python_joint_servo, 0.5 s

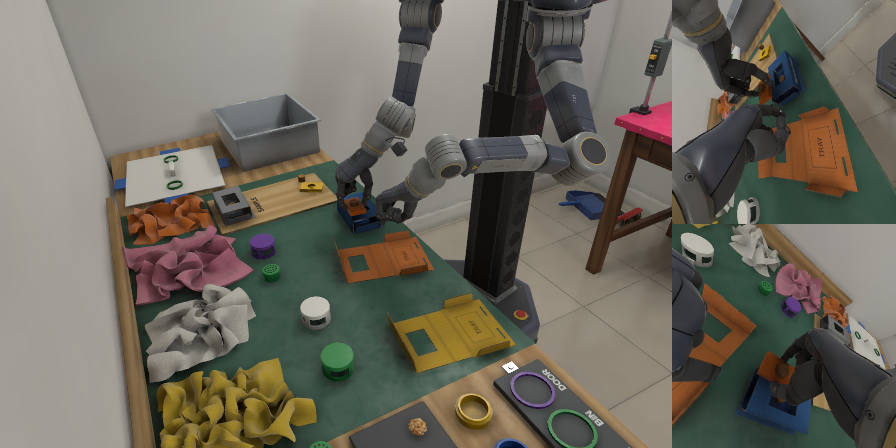R joints -25 32 -18 80 -23 -92 58, 521 10 898, 0 0 -100, 94 -35 0, 22, tips 15 21 124, 15 71 125, 7 45 63, -10 43 56, -22 42 51. L joints 48 51 -71 80 75 -74 -76, 525 166 893, 26 6 -96, 2 100 7, 0, tips 33 -78 95, 29 -110 122, 5 -40 64, -10 -37 59, -22 -38 54. Torso joints 626. Base. Camera 1135 823 1523, -47 -69 -56, -80 60 -6
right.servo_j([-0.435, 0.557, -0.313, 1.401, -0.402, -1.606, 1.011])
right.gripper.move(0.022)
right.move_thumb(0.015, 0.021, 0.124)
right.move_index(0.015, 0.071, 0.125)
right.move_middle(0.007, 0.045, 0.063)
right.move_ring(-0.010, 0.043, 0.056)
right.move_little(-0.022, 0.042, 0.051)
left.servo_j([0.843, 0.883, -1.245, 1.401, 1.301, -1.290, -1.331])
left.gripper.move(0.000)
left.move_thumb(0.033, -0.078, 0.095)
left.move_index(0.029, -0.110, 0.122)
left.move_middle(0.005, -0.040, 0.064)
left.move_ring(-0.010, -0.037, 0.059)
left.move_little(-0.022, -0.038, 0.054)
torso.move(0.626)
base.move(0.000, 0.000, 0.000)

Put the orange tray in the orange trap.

right.servo_j([-0.435, 0.557, -0.313, 1.400, -0.401, -1.605, 1.011])
right.gripper.move(0.007)
right.move_thumb(0.017, 0.034, 0.121)
right.move_index(0.016, 0.059, 0.123)
right.move_middle(0.007, 0.044, 0.062)
right.move_little(-0.021, 0.041, 0.052)
left.servo_j([0.841, 0.884, -1.245, 1.399, 1.301, -1.289, -1.331])
left.move_thumb(0.033, -0.078, 0.094)
left.move_index(0.029, -0.109, 0.122)
left.move_middle(0.005, -0.041, 0.064)
left.move_ring(-0.010, -0.038, 0.059)
base.move(-0.008, 0.092, -0.040)
